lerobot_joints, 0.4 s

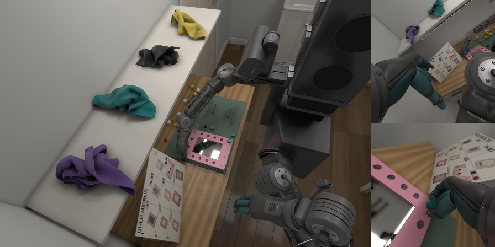R joints 68 16 -101 74 102 -41 -50, 485 66 58, 0 -1 -100, -9 100 -1, 28, tips 15 25 124, 24 68 125, 6 68 125, -10 40 66. L joints 112 134 -24 138 142 -114 23, 71 374 574, 0 0 -100, -100 0 0, 96, tips 15 12 123, 21 -106 124, 4 -106 125, -13 -107 122. Torso joints 661. Base. Camera 159 537 1250, 28 -47 -84, -93 -36 -11
{"right_j1.pos": 68.0, "right_j2.pos": 16.2, "right_j3.pos": -100.5, "right_j4.pos": 73.9, "right_j5.pos": 102.1, "right_j6.pos": -40.7, "right_j7.pos": -50.0, "right_grip.pos": 29, "right_thumb_x.pos": 14.5, "right_thumb_y.pos": 25.3, "right_thumb_z.pos": 124.4, "right_index_x.pos": 23.6, "right_index_y.pos": 68.1, "right_index_z.pos": 125.2, "right_middle_x.pos": 6.0, "right_middle_y.pos": 67.9, "right_middle_z.pos": 125.0, "right_ring_x.pos": -9.7, "right_ring_y.pos": 40.4, "right_ring_z.pos": 65.7, "left_j1.pos": 111.9, "left_j2.pos": 133.5, "left_j3.pos": -24.0, "left_j4.pos": 138.1, "left_j5.pos": 141.9, "left_j6.pos": -113.9, "left_j7.pos": 22.7, "left_grip.pos": 100, "left_thumb_x.pos": 15.1, "left_thumb_y.pos": 12.0, "left_thumb_z.pos": 123.1, "left_index_x.pos": 21.1, "left_index_y.pos": -105.7, "left_index_z.pos": 124.2, "left_middle_x.pos": 4.0, "left_middle_y.pos": -106.2, "left_middle_z.pos": 125.3, "left_ring_x.pos": -12.5, "left_ring_y.pos": -106.9, "left_ring_z.pos": 121.5, "t1.pos": 661.3, "forward.pos": 0.0, "left.pos": 0.0, "turn_left.pos": 0.0}

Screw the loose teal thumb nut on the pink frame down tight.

{"right_j1.pos": 63.2, "right_j2.pos": 1.1, "right_j3.pos": -88.9, "right_j4.pos": 46.9, "right_j5.pos": 107.5, "right_j6.pos": -75.2, "right_j7.pos": -99.7, "right_grip.pos": 29, "right_thumb_x.pos": 14.6, "right_thumb_y.pos": 25.2, "right_thumb_z.pos": 124.4, "right_index_x.pos": 23.6, "right_index_y.pos": 68.1, "right_index_z.pos": 125.2, "right_middle_x.pos": 6.0, "right_middle_y.pos": 67.7, "right_middle_z.pos": 125.0, "right_ring_x.pos": -9.8, "right_ring_y.pos": 40.4, "right_ring_z.pos": 65.1, "left_j1.pos": 111.9, "left_j2.pos": 133.5, "left_j3.pos": -23.9, "left_j4.pos": 138.1, "left_j5.pos": 142.0, "left_j6.pos": -113.9, "left_j7.pos": 22.7, "left_grip.pos": 100, "left_thumb_x.pos": 15.1, "left_thumb_y.pos": 12.0, "left_thumb_z.pos": 123.1, "left_index_x.pos": 21.1, "left_index_y.pos": -105.7, "left_index_z.pos": 124.2, "left_middle_x.pos": 4.0, "left_middle_y.pos": -106.2, "left_middle_z.pos": 125.3, "left_ring_x.pos": -12.5, "left_ring_y.pos": -106.9, "left_ring_z.pos": 121.5, "t1.pos": 661.0, "forward.pos": 0.0, "left.pos": 0.0, "turn_left.pos": 0.0}
